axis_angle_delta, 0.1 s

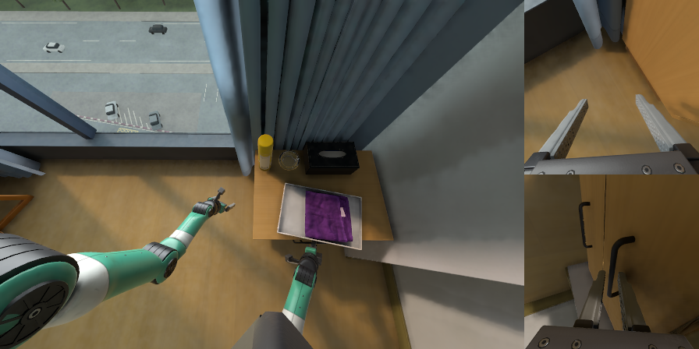R 410 -129 68, 59 2 -81, 62 63 47, 20. L 240 317 18, 37 14 -92, 35 -93 0, 80. Base. Camera 239 40 925, 25 26 -93, 72 -69 0

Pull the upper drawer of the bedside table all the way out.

right position: 0.3 0.0 -0.4; rotation: 0.28 0.93 -0.23 0.1
left position: 0.0 0.0 0.0
base: 0.0 0.0 0.0
